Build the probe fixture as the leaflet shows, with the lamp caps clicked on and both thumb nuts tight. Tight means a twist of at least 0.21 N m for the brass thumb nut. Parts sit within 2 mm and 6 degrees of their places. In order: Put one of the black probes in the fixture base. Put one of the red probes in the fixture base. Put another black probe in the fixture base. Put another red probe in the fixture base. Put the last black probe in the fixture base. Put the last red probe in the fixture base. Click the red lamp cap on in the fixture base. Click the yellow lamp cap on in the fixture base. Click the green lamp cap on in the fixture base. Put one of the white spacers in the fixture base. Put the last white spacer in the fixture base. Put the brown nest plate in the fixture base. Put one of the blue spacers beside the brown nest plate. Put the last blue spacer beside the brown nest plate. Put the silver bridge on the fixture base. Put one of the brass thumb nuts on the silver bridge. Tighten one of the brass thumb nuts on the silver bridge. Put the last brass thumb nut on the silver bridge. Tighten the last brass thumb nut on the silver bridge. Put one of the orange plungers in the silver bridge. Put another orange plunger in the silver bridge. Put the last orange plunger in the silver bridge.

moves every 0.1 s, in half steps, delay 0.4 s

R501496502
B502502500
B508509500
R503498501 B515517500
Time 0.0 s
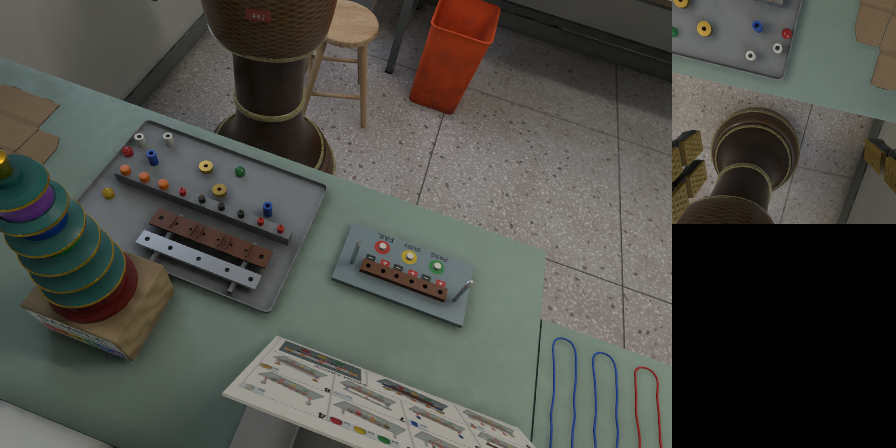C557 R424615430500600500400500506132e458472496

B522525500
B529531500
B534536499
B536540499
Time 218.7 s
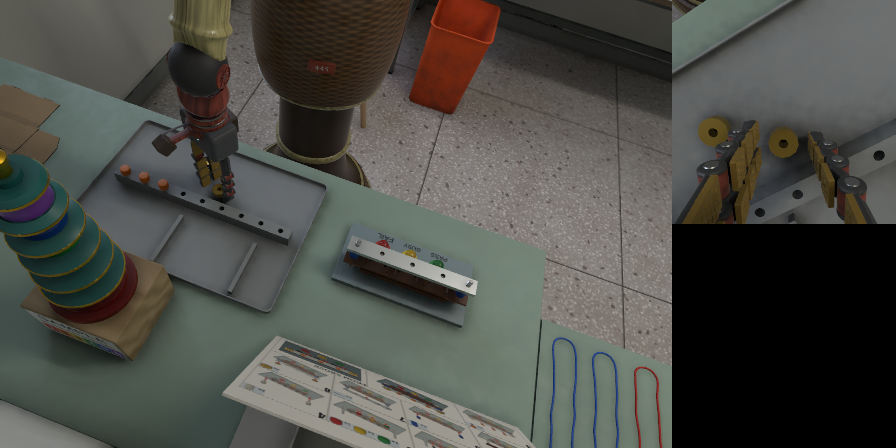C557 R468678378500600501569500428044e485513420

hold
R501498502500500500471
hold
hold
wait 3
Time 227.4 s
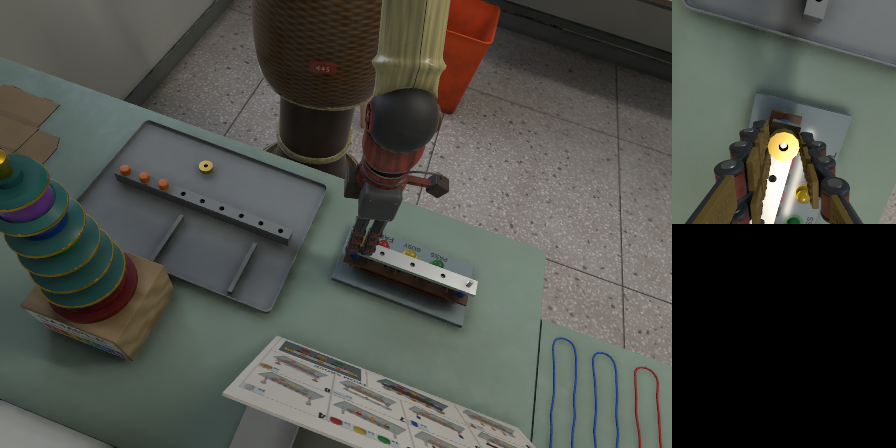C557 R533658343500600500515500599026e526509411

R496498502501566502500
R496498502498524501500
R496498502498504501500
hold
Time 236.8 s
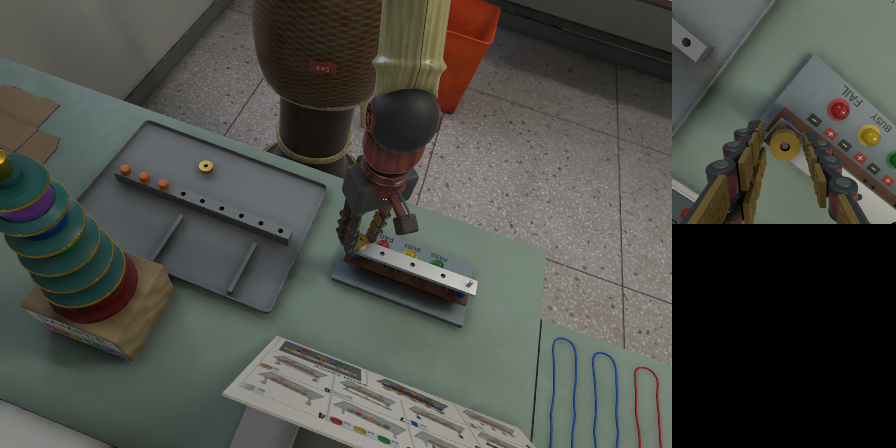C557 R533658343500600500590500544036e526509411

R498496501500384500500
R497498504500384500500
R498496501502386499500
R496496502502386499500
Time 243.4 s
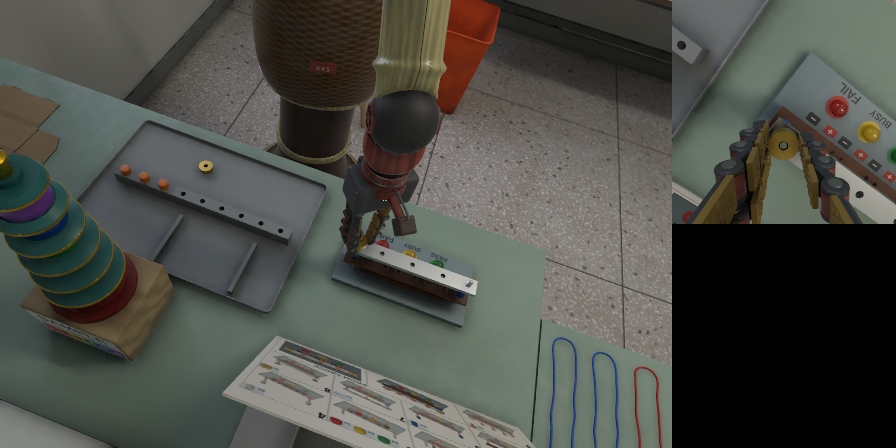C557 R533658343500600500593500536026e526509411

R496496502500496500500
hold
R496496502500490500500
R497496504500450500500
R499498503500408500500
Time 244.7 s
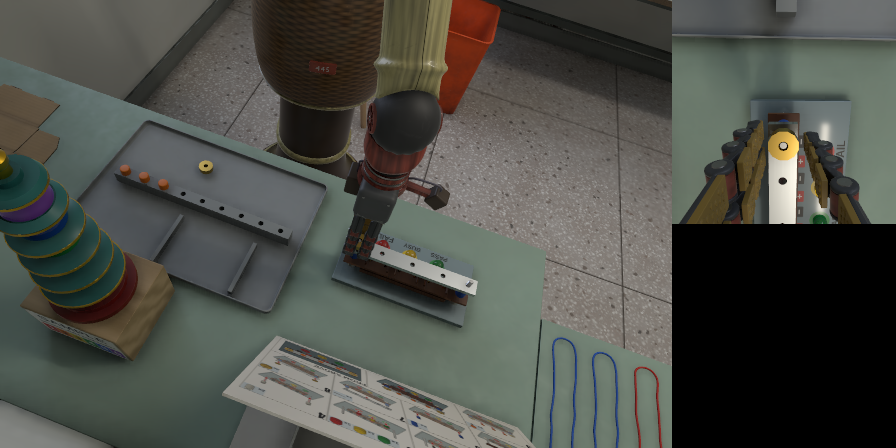C557 R533658343500600500517500599036e526509411

R496496502500384500500
R496498502500384500500
R499498503500386500500
R499496503500386500500
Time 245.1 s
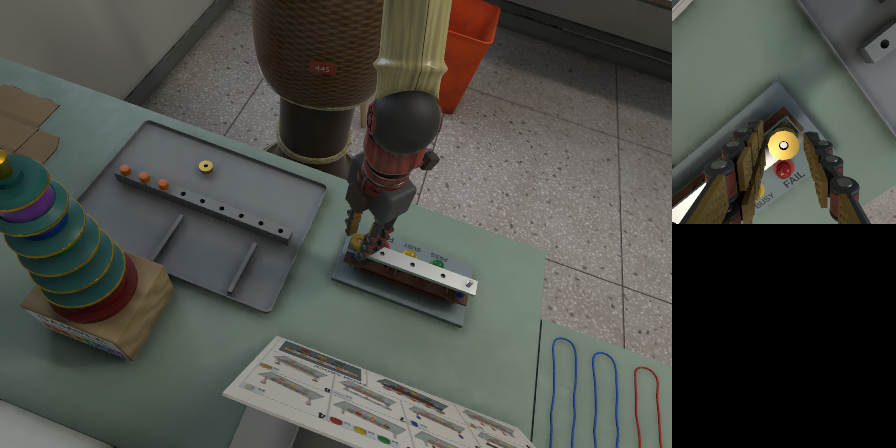C557 R533658343500600500435500576036e526509411

R499496503499384498500
R498496501501384497500
R496496502500386500500
R498496501500386500500
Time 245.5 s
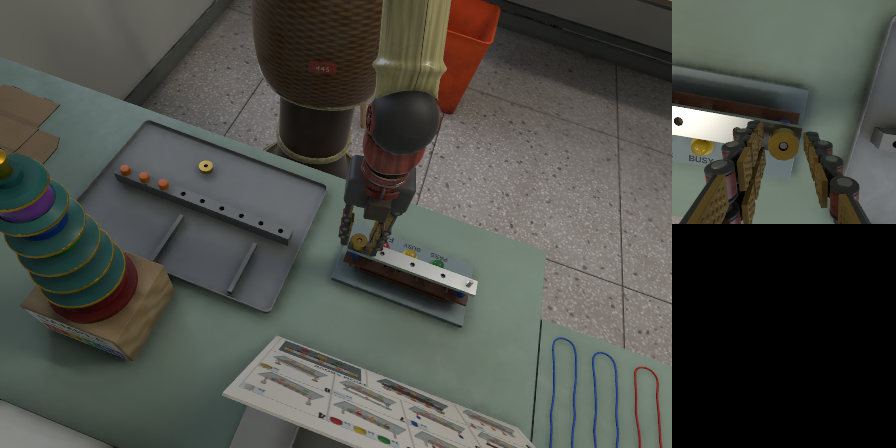C557 R533659343500600500401500489036e527509411

R499496503500384500500
R499496503499384498500
R497498504499384498500
R496498502500384500500
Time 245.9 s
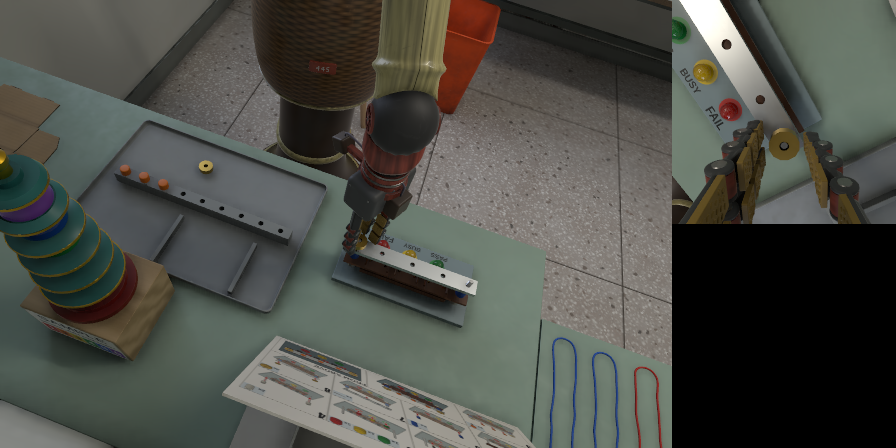C557 R533658343500600500436500424036e526509411

R498496501500384500500
R501496502499386498500
R499496503499386498500
R497496504500392500500
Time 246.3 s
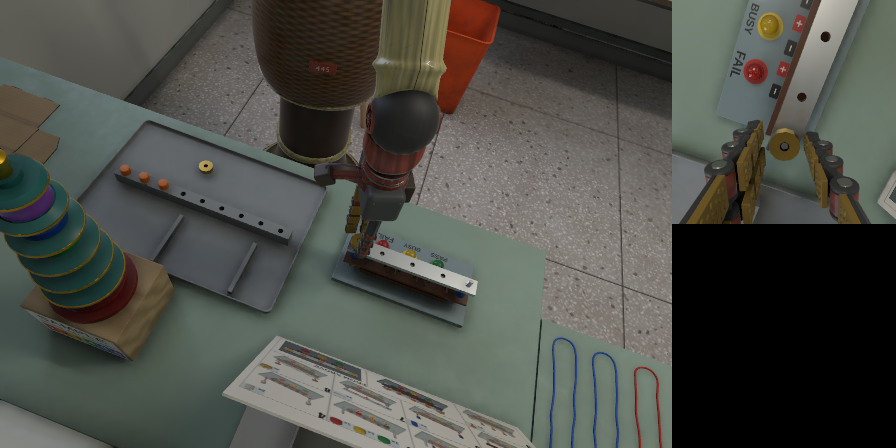C557 R533658343500600500517500402036e526509411

R496496502500432500500
hold
hold
R499496503
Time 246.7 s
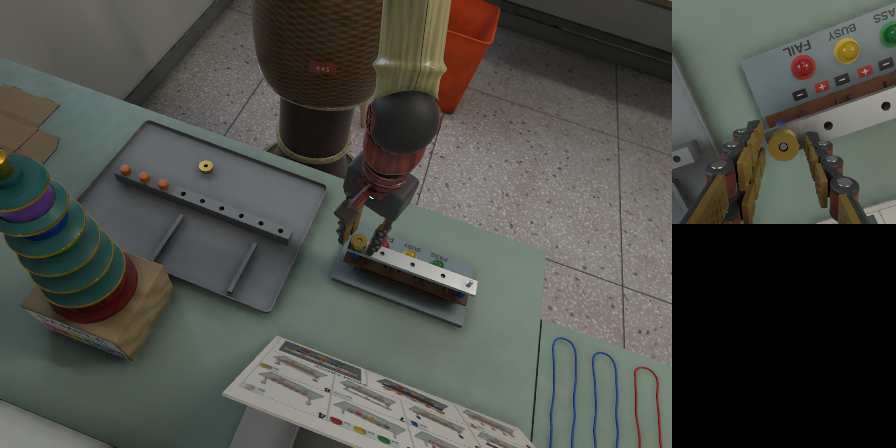C557 R533658343500600500591500459036e526509411

R499496503500500500478
hold
R499496503500502500500
R499496503500504500500
hold
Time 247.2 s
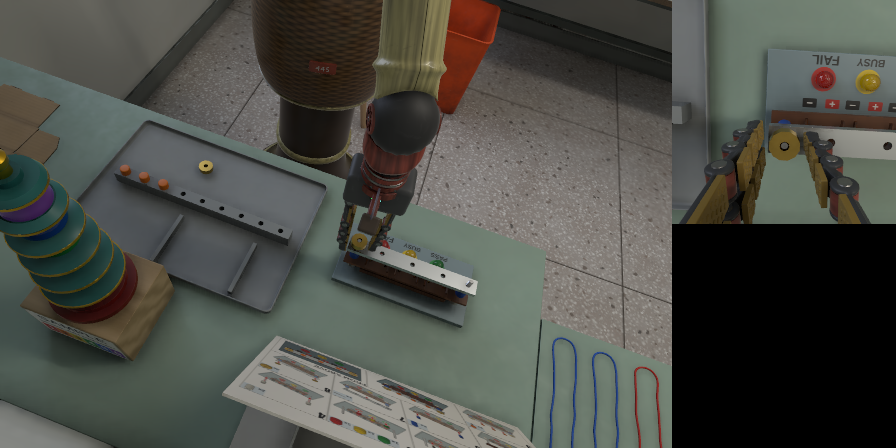C557 R533658343500600500597500478036e526509411

R497496504500502500500
R497496504500510500500
R497496504500550500500
R497496504500592500500
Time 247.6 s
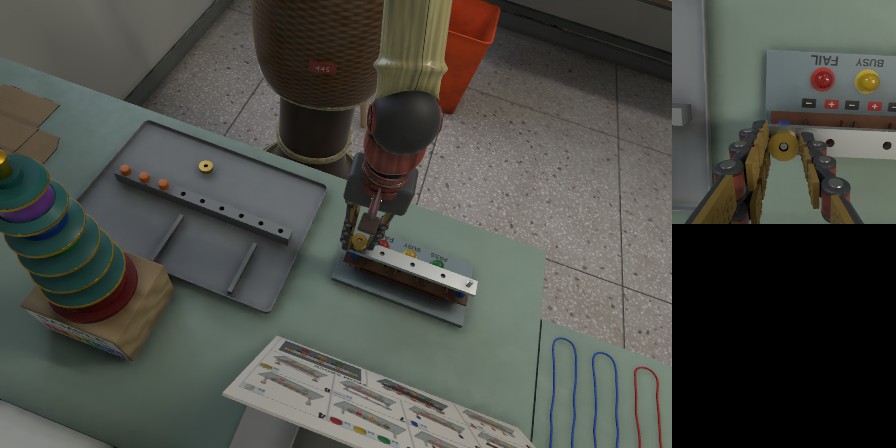C557 R533658343500600500597500476027e527509411

R497496504500612500500
R497496504500616500500
R497496504500616500500
R497496504501614502500
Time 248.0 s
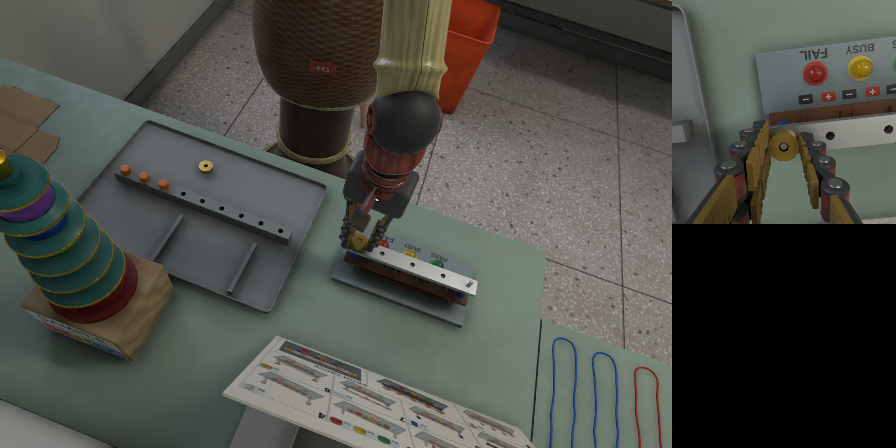C557 R533658343500600500588500452026e526509411

R497496504501614502500
R497496504501616502500
R497496504500616500500
R497498504500616500500
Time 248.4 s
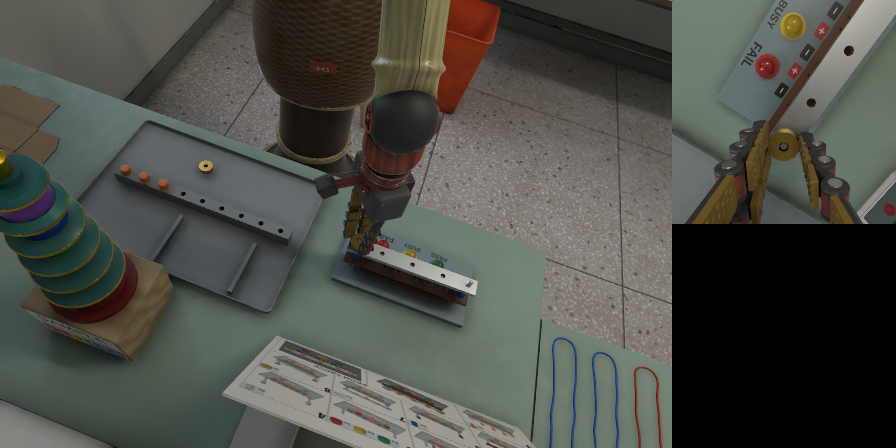C557 R533658343500600500520500402026e526509411

R497498504500616500500
R498498505500614500500
R498498505500614500500
R498498505501616502500
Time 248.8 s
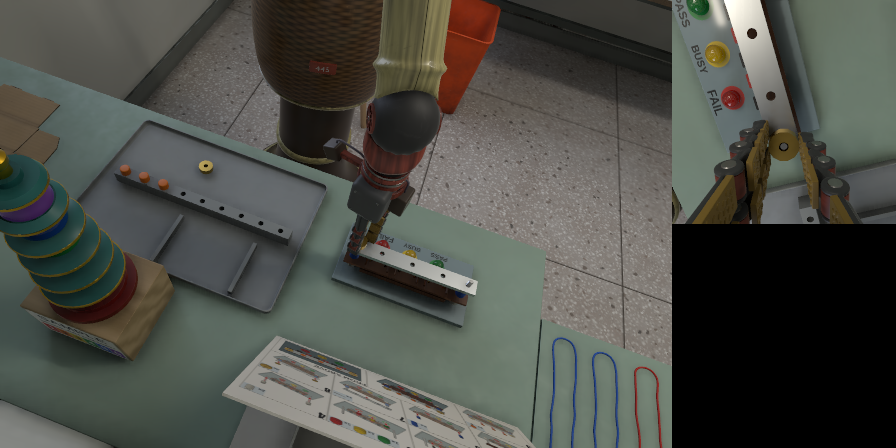C557 R533658343500600500438500422026e526509411

R498498505503616501500
R500498504500614500500
R500498504500614500500
R500498504500616500500
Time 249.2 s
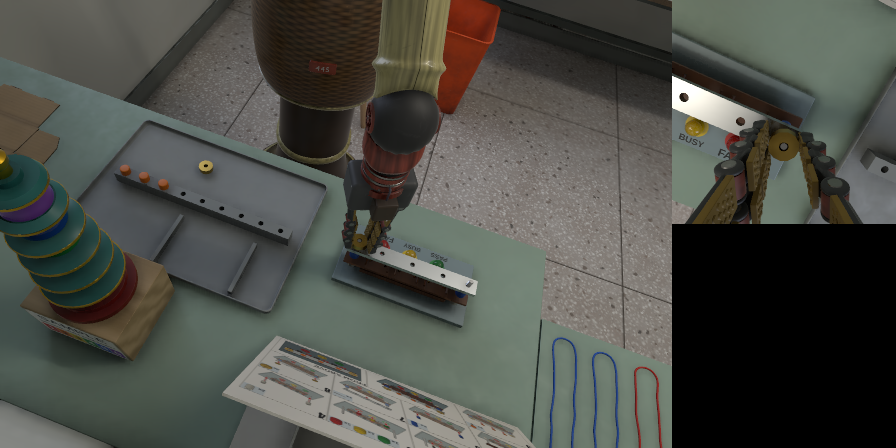C557 R533659343500600500400500508026e526509411

R499498503500616500500
R499498503500616500500
R499498503500616500500
R499498503500614500500
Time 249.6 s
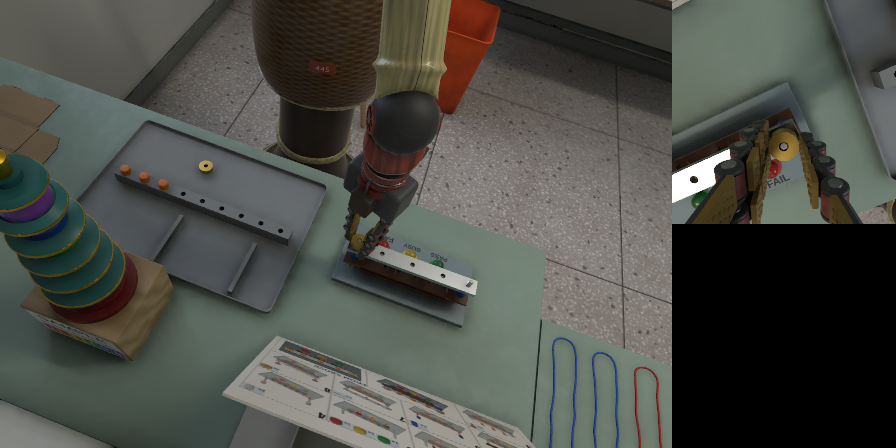C557 R533659343500600500433500574026e526509411

R499498503500614500500
R499498503500616500500
R499498503501616502500
R499498503501608502500
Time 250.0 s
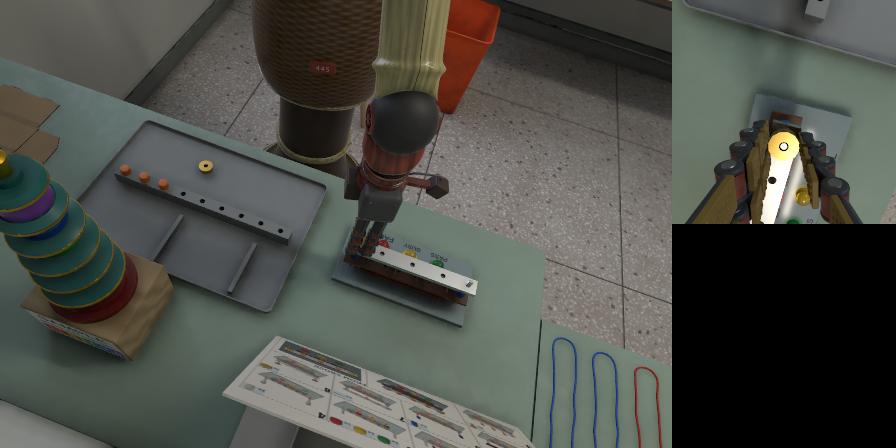C557 R533659343500600500524500597026e526509411

R499498503500566500500
R499498503500524500500
hold
hold
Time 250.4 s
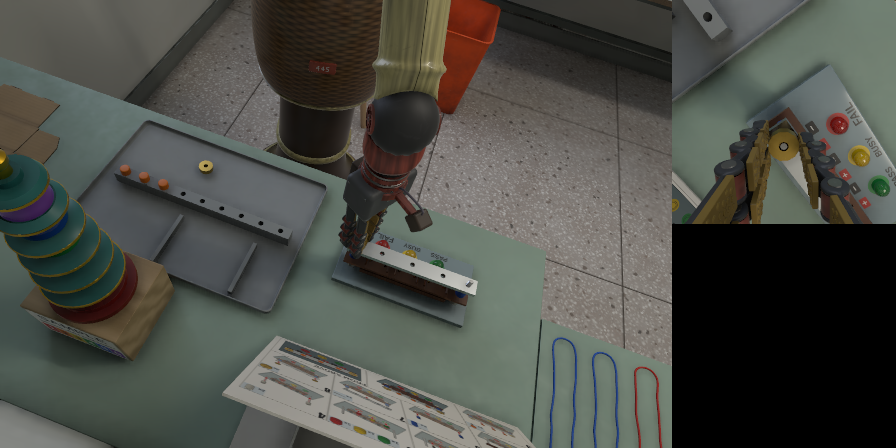C557 R533659343500600501584500554026e526509411

R499498503500498500510
hold
R499498503499498498500
R499498503499488498500
R499498503500448500500
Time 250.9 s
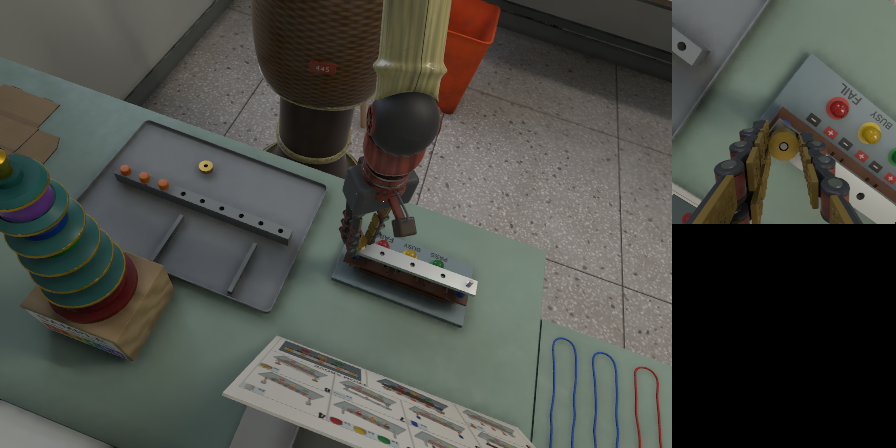C557 R533659343500600501593500536026e527509411

R498496501500408500500
R496494502499388498500
R496494502499384498500
R497496504500384500500
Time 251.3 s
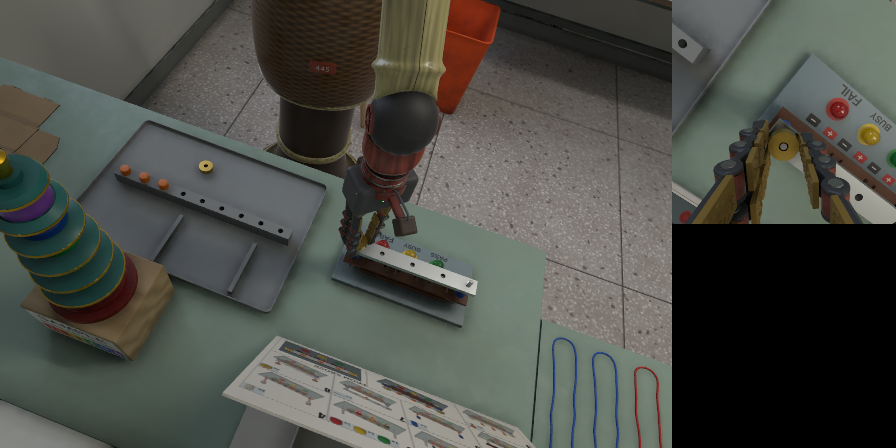C557 R533659343500600500592500540029e526509411

R499496503500386500500
R498496501500386500500
R498496501501384497500
R498496501501384497500
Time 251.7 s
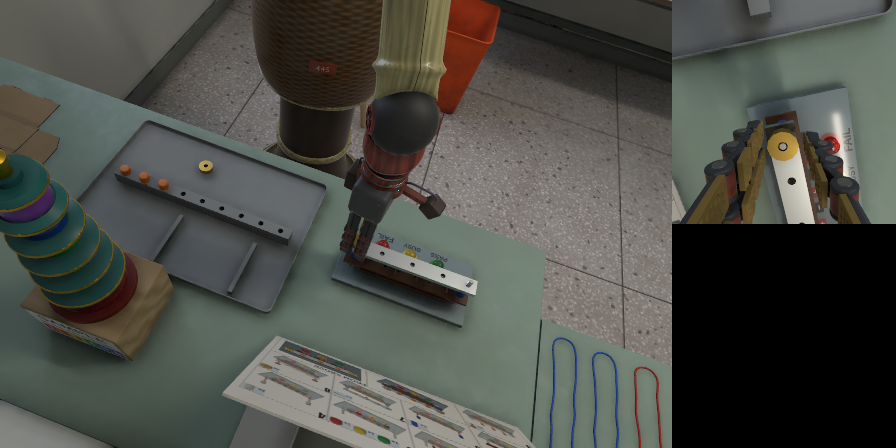C557 R533659343500600500538500593036e526509411

R496498502500384500500
R497498504500384500500
R499496503499384498500
R498496501499386498500
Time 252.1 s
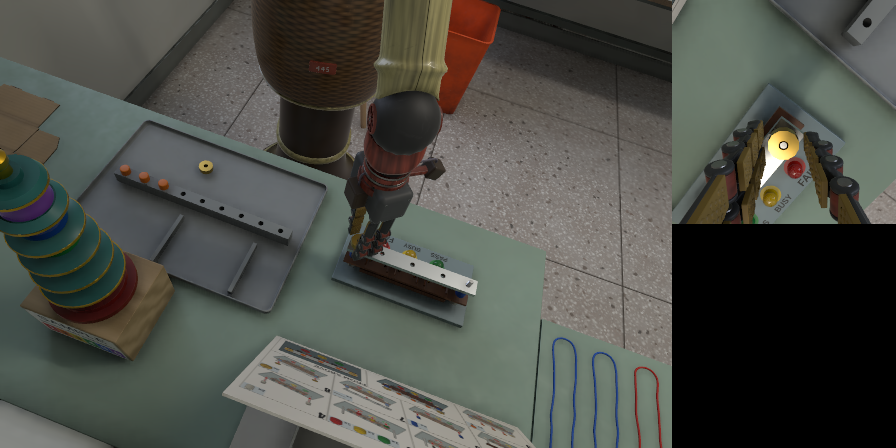C557 R533659343500600500453500588036e526509411

R496496502500386500500
R499496503500384500500
R499496503500384500500
R499496503500384500500
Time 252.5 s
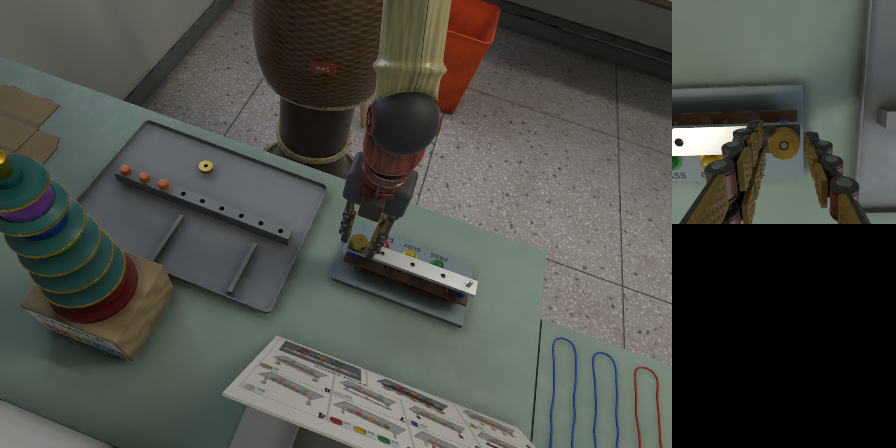C557 R533659343500600500402500521036e526509411

R499496503499384498500
R498496501499384498500
R496498502500386500500
R496498502500386500500
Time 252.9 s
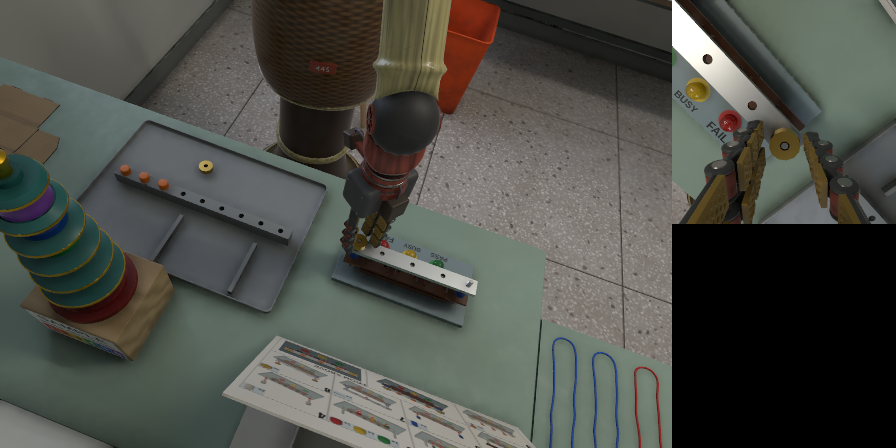C557 R533659343500600500421500439036e526509411

R499496503500384500500
R499496503500384500500
R499496503499384498500
R498496501501384497500
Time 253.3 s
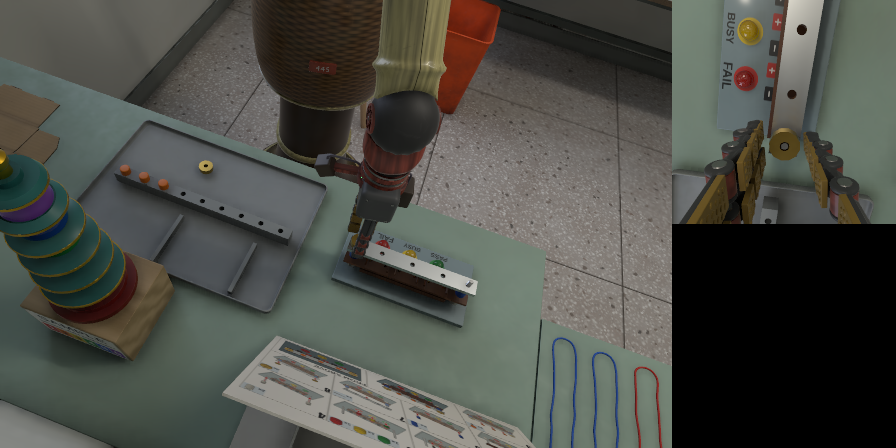C557 R533659343500600500496500400036e526509411

R496496502500392500500
R499496503500434500500
R499496503500478500500
hold
